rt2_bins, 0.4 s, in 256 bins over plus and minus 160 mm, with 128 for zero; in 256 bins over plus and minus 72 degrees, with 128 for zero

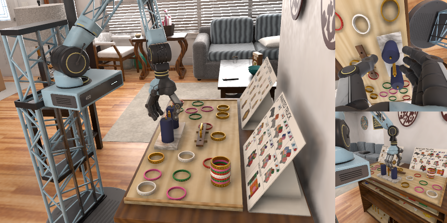R 478 77 165, 0 0 -100, -100 3 0, 69, tips 0 -49 176, 30 37 178, 0 43 178, -30 36 178. Base. Camera 1044 -1046 723, -41 82 -40, 91 41 -7

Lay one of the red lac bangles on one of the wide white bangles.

0 128 128 134 128 128 128 152 128 131 128 128 128 128 128 126 128 128 129 128 128 128 128
